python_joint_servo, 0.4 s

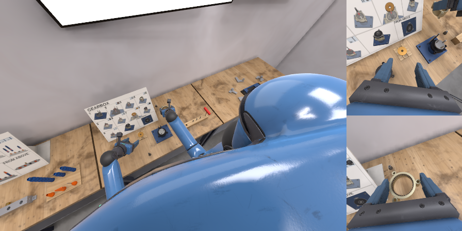R joints -5 -4 98 -17 -47 -157, 575 -224 111, 75 -16 -65, -20 -98 0, 80. L joints -6 -18 120 23 -69 143, 430 94 135, 48 -42 -77, -65 -76 0, 60. Torso joints 831. Base. Camera 91 -32 881, 45 -24 -86, -47 -88 0
right.servo_j([-0.082, -0.076, 1.717, -0.302, -0.816, -2.748])
right.gripper.move(0.080)
left.servo_j([-0.111, -0.310, 2.086, 0.404, -1.199, 2.505])
left.gripper.move(0.060)
torso.move(0.831)
base.move(0.000, 0.000, 0.000)

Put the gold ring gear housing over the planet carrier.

right.servo_j([-0.394, -0.206, 1.917, -0.634, -1.093, -2.265])
right.gripper.move(0.070)
